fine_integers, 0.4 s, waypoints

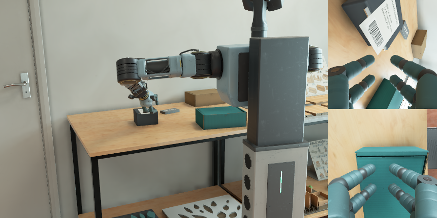R 534 -93 137, 1 -2 -100, -100 2 -1, 20, tips 19 -18 131, 19 18 131, -19 18 131, -19 -18 131. L 543 350 118, 67 -43 -60, 52 -31 80, 23, tips 18 20 131, 19 -20 131, -19 -20 131, -19 20 131. Base. Camera -1297 642 545, 96 -18 -23, -19 -98 -3
53360,-9254,13688,21948,-22346,315,1980,1860,-1804,13116,1857,1795,13098,-1857,1768,13088,-1857,-1796,13117,54257,35009,11811,19875,11059,5374,2314,1833,1975,13095,1857,-1959,13076,-1857,-1973,13070,-1857,2011,13093,0,0,0

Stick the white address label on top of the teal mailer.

53364,-9251,13670,21944,-22344,325,2033,1860,-1837,13145,1857,1842,13110,-1857,1760,13118,-1857,-1814,13139,55014,37471,8010,19133,9943,5825,2349,1834,1911,13126,1857,-2019,13112,-1857,-1983,13106,-1857,2054,13071,7,1,2
